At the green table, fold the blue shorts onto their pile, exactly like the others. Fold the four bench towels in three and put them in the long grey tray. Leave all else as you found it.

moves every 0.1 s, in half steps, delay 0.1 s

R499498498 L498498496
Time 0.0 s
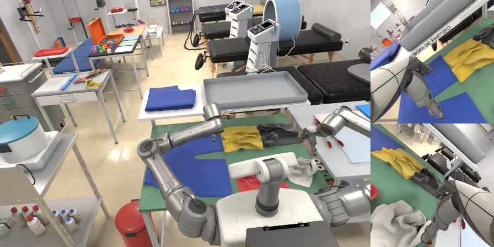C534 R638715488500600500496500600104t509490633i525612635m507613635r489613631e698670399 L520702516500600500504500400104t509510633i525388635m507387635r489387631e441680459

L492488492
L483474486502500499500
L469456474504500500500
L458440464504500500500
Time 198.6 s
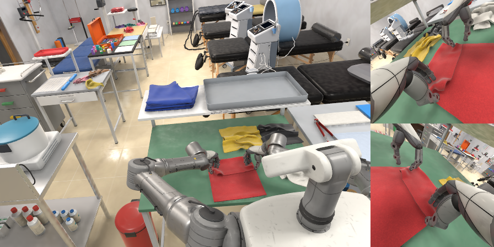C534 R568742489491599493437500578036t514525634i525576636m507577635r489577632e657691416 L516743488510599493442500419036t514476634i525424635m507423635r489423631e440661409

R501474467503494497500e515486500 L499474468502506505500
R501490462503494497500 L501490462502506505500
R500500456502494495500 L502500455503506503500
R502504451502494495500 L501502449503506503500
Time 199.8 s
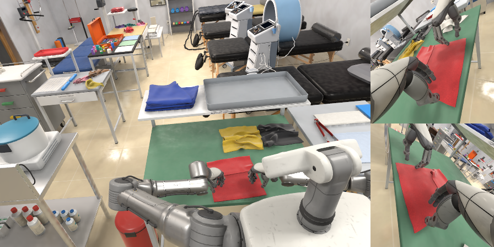C534 R568745454499600500428499570036t514525634i525576636m507577635r489577632e669699402 L517745452501600500432501427036t514476634i525424635m507423635r489423631e425669392

R500510471 L502508471e498502496
L502502490498502501500e501500502
Le504502505
hold
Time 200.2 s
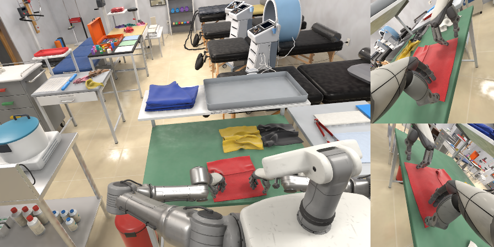C534 R568746450500600500428500569036t514525634i525576636m507577635r489577632e669700400 L517746449500600500431500427036t514476634i525424635m507423635r489423631e424670391

Lt500502500i500498500m500498500r500498500
L502494505504496498500t499505500i500494500m500495500r500495500
L506492517508492494500t499508500i500491500m500492500r500492500
L511490530514488492500t498509500i500490500m500491500r500490500
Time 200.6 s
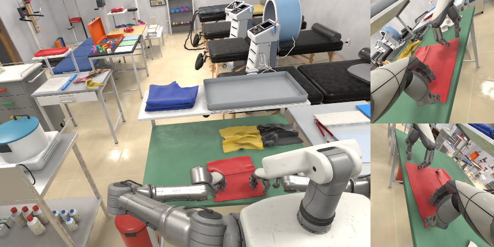C534 R568746450500600500427500569036t514525634i525576636m507577635r489577632e669700400 L517745451502600502433503426046t513480634i525418635m507418635r489418631e425672390

L515486539517484490500
L516486541518482487500
L515488539518484487500m500499500
L511490539519484489500
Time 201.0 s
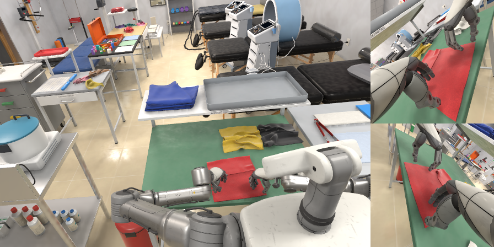C534 R568746450500600500428500569036t514525634i525576636m507577635r489577632e669700400 L521743460509598515443517420059t512486634i525411635m507412635r489411631e427682388

L509492540519482489500
L508494538518482487500e523558483
L505496535520482487500e526560480
L502498534521482488500
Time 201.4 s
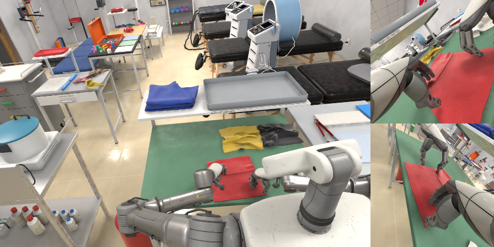C534 R568746451500600500427500569036t514525634i525576636m507577635r489577632e669700400 L523741469515595529456533416059t512487634i525411635m507412635r489411631e431693384

L499502533520482491500
L499504533521482493500
L499506533523482492500
L500508530523482492500
